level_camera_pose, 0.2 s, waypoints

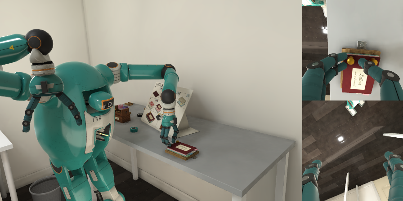R -305 214 656, 1 100 0, 96 -1 28, 126, tips 0 -75 146, 12 74 147, -12 74 147. L 68 487 1086, 1 100 0, 71 0 70, 22, tips 0 20 146, 12 -19 146, -12 -19 147. Base. Camera 539, -1 24 97, 100 6 0
R424553414501600500596499528126t500500500i500500500m500500500 L517622521501600500571500570022t500500500i500500500m500500500 B500500500

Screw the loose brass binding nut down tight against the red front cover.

R424554414501600500596499528126 L517622521500600500541500591023t500499499m500499500
